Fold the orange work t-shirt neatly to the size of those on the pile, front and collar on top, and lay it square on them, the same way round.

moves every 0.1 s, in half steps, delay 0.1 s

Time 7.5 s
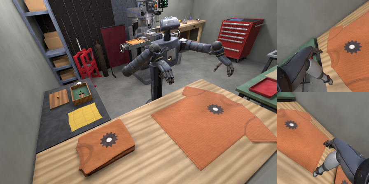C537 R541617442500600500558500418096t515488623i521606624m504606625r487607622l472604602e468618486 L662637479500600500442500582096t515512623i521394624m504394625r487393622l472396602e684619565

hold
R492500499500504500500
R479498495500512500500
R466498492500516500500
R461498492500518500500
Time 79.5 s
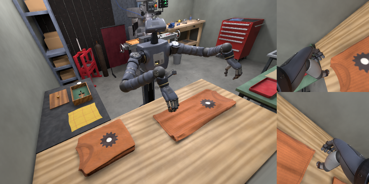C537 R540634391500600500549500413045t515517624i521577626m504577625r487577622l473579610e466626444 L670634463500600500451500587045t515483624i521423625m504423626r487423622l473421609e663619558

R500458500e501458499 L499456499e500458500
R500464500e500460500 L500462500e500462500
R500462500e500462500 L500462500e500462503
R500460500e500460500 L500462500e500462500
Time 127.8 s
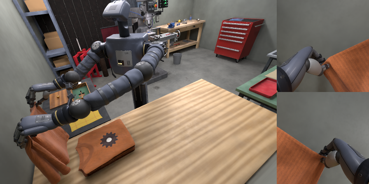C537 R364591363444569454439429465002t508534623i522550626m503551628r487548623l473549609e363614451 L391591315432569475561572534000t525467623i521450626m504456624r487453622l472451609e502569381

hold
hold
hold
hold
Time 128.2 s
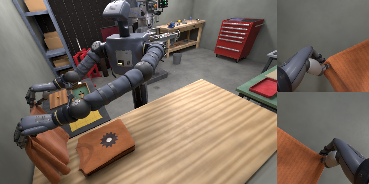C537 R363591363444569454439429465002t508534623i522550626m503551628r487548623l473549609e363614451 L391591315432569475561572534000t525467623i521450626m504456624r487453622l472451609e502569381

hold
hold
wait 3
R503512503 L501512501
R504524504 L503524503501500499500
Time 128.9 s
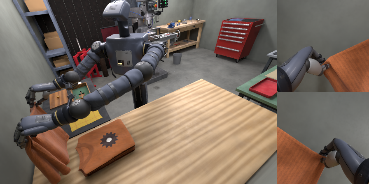C537 R364592363444569454439429465002t508534623i522550626m503552628r487548623l473549609e363614452 L391592315432569475561572534000t525467623i521450626m504456624r487453622l472451609e502569381

R504528504 L503530503
R503528503 L504526502500498497500
R504528502501502499500 L504528502
R507526505 L505528503501500499500
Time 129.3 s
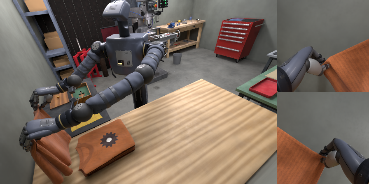C537 R364598364444570455439429465002t508534623i522550626m503551628r487548623l473549609e363617454 L391598316433570475562571535000t525467623i521450626m504456624r487453622l472451609e502572381

R515524508500500497500 L512524508
R522522513 L522520513501500499500
R526518514501500499500 L526516514500500497500
R526516514 L526516514500500497500
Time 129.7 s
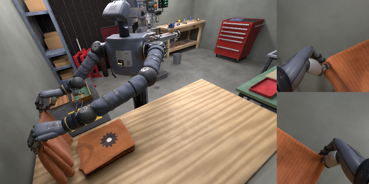C537 R368604366446571455438430465002t508534623i522550626m503551628r487548623l473549609e365621455 L395604318434571476562570536000t525467623i521450626m504456624r487453622l472451609e508576379

R523514514503500497500e506506500 L525516516503500497500
R523512514502500496500e504504499 L523514514503500497500
R523512514 L523510514
R523512514500502497500 L523512514502502496500
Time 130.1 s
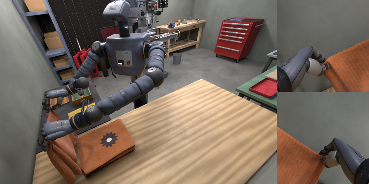C537 R373607368447572456437432464002t508534623i522550626m503551628r487548623l473549609e366622455 L400607321435573476563568537000t525467623i521450626m504456624r487453622l472451609e514576378

R523510514503502497500 L525512513
R523512514503500497500 L525510513503500497500
R525512513 L523512514
R523512514500500497500e520518501 L523510514500500497500
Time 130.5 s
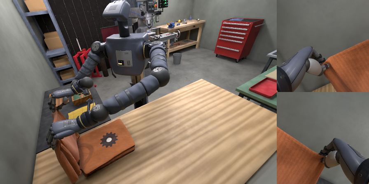C537 R378610371448574457435433463002t508534623i522550626m503551628r487548623l473549609e369624455 L405610324437574478565566537000t525467623i521450626m504456624r487453622l472451609e520576378

R523512514502500496500e531528505 L523512514502500496500
R523512514e538534506 L523512514
R523516514503500497500e538536509 L523516514503500497500
R525520513e540536512 L525520513
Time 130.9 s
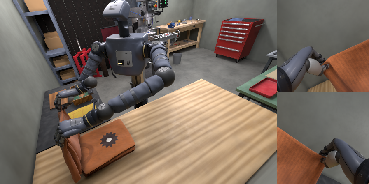C537 R383613374450576458434435462002t508534623i522550626m503551628r487548623l473549609e374629456 L410613327439576478566565538000t525467623i521450626m504456624r487453622l472451609e526576378

R525520513500500497500e542534514 L525520513502502496500
R523522514500502497500e542532517 L523522514
R522522515503502497500e543532518 L522520513502500496500
R523522514503500497500e544532520 L523522514
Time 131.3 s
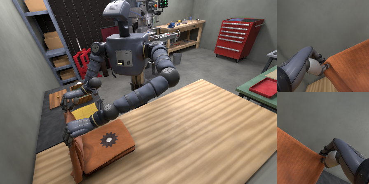C537 R388618377451577459432437462002t507534623i522550626m503551628r487548623l473549609e383637460 L415618330440578480568562538000t525467623i521450626m504456624r487453622l472451609e532578378

R525522513500500497500e544530520 L523522514503500497500
R522520513500500497500e532520517 L523522514503500497500
R522520513502500496500 L523522511502500496500
R523522514 L522522513502500496500
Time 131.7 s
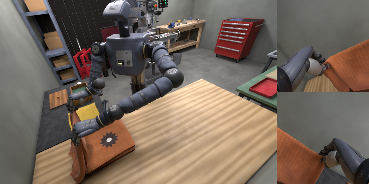C537 R394623380454579460430440461002t507534623i522550626m503551628r487548622l473549609e393643464 L421623333443580481570560540000t524467623i521450626m504456624r487453622l472451609e538580379

R523522514503500497500 L523522514503500497500
R523522514503500497500 L525520513503500497500
R523522514502500496500 L523520514502502496500
R523522514 L522522513502500496500
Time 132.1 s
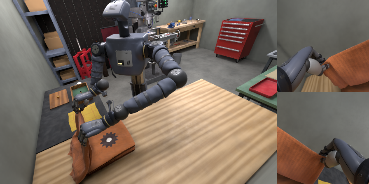C537 R399627383455581461429442460002t507534623i522550626m503551628r487548622l473549609e395645466 L426627335444581482571558541000t524467623i521450626m504456624r487453622l472451609e541581380

R523522514502500496500 L522522513503500497500
R522522513 L525522513503500497500
R522522513503502497500 L523522514502500496500
R525522513503502497500 L523522514502500496500
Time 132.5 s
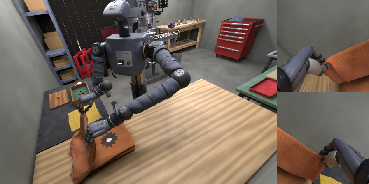C537 R404633386457582462428444459002t507534623i522550626m503551628r487548622l473549609e398647470 L431632338446583483572556541000t524467623i521450626m504456624r487453622l472451609e546583381

R525522513502500496500 L523522514
R523522514 L522522513502500496500
R523520514502500496500 L522522513e514496504
R522522513 L522520513503502497500e515500505
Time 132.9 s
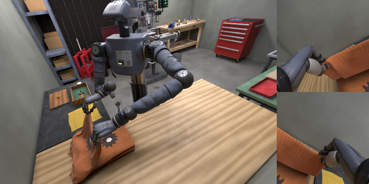C537 R409637389459584463427446459002t507534623i522550626m503551628r487548622l473549609e402649472 L436637341448584484574553542000t525467623i521450626m504456624r487453622l472451609e550585382

R520524514503500497500 L522522513503500497500e517506507
R522524513 L522524513503500497500
R522524513502500496500e506504510 L522524513
R521524511 L522524513500500497500
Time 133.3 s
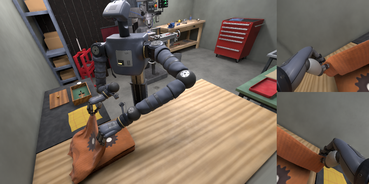C537 R414643392461585465426448458002t507534623i522550625m503551628r487548622l473549609e405650475 L441643344450585485575551543000t525467623i521450626m504456624r487453622l472451609e554586384

R521524511500500497500 L522524513502500496500
R520524514503500497500 L521524511
R520524514503500497500 L522524513502500496500
R522524513 L522524513
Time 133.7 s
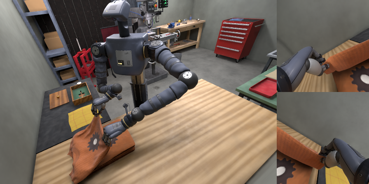C537 R419648395463586466424451457002t507533624i522550625m503551628r488548622l473549609e407651478 L446648347452586486576549543000t524467623i521450626m504456624r487453622l472451609e557589386

R522524513502500496500 L521524511503500497500
R522524513 L522524513503500497500
R522524513500500497500 L522524513
R522524513502500496500 L522526513500500497500
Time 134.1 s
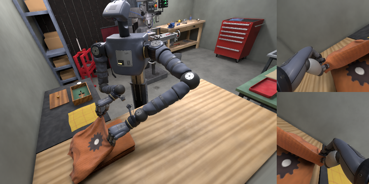C537 R424654397465587466423452457002t507533624i522550625m503551628r488548622l473549609e410652481 L450654349454588487577547544000t524467623i521450626m504456624r487453622l472451609e561591388

R521524511 L521524511502500496500
R521524511503500497500 L521522511
R520524514e507502507 L522524513503500497500
R520524514500500497500 L522524513
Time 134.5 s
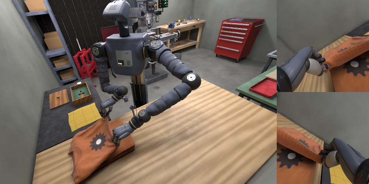C537 R428659400467589468422455456002t507533624i522550625m503551628r488548622l473549609e412653484 L455659352455589488578545544000t524467623i521450626m504456624r487453622l472451609e564594390

R522524513502500496500 L522524513502500496500
R522524513 L520524514
R522524513503500497500 L521524511502500496500
R521524511 L522526513
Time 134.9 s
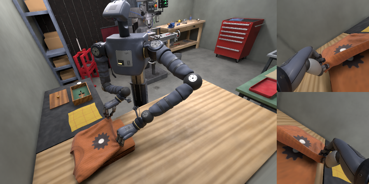C537 R434665403469590469422457455002t507533624i522549625m503551628r488548622l473549609e415653487 L461665355458590489579542545000t524467623i521450626m504456624r487453622l472451609e567597393

R519522512500500497500 L521522511501500499500
R518522511500500497500 L518522511501500499500
R518520511502500496500 L516520509502500496500
R518520511 L518520508
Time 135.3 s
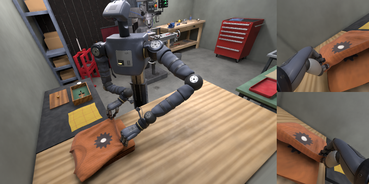C537 R438670405471591469421459455002t507533624i522549625m503551628r488548622l473549609e418653489 L465670358460591490580540545000t524467623i521450626m504456624r487453622l472451609e570599396

R518522511 L519522510501500499500
R518522511501500499500 L519522512503500497500
R518520511503500497500 L518520511
R516520509502502496500 L516520509500500497500
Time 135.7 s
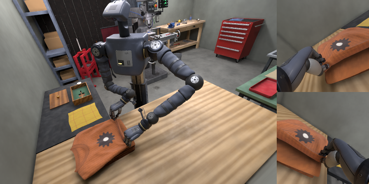C537 R442675408472591470420461454002t507533624i522549625m503551628r488548622l473549609e420654491 L469675360461592491580539546000t524467623i521450626m504456624r487453622l472451609e572601399

R518522511e507500502 L518522511
R518520511500500497500 L516520509501500499500
R511512506 L512514505
Rt512543478 L504506502501500499500
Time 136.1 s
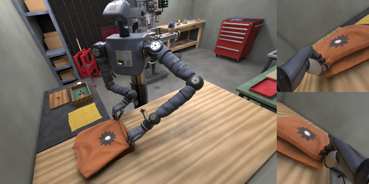C537 R445679409473592470419462455002t508533624i522549625m503551628r488548622l473549609e421654492 L472679362462592492580538546000t524467624i521450626m504456624r487453622l472451609e574603401

R501504501
hold
hold
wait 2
R501506501503500500500t512542480m502484491r501495497 L504504502t497463482
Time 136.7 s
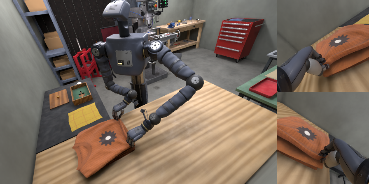C537 R445679409473592470419462455002t508533624i522549625m503551628r488547622l473549609e421654492 L472679362462592492581537546000t524467624i521450626m504456624r487453622l472451609e574603401

R504506502t510531487i498487493m501494494r500503499l498507502 L504506502t495473489i498514493m500499498r499493501l498493501
R504506502503500497500t508506498i499509500m500510498r499514501l497518502 L504508502t492496498i500492500m500485501r499483501l498483502
R504508502t507486501i500522501m500519499r499524501l499525500 L504506502t491514501i500476500m500475501r500474500l500476500
R503508500t506481501i499524499m501521499r500524499l501518499 L504506502t491518501i499477499m501473501r500482500l502478499
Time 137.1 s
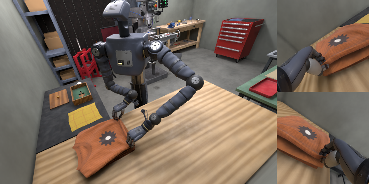C537 R446680410474592472419463454008t511535623i521556626m503559626r487557622l470562611e422654492 L473680362462592492581537546007t521466623i521444626m504445625r486441623l470439611e574604401

R500504500t503481500i499522498m501519498r501515499 L503504500t495518501i499481499m501481500r501491499
Rt501488500i500510499m500508499l502506499 L500502500t498508500i500493499m500492500r501494499
Rt500498500i500501500m500501500 Lt500501500i500499500m500499500
R500500500 Lt501498500
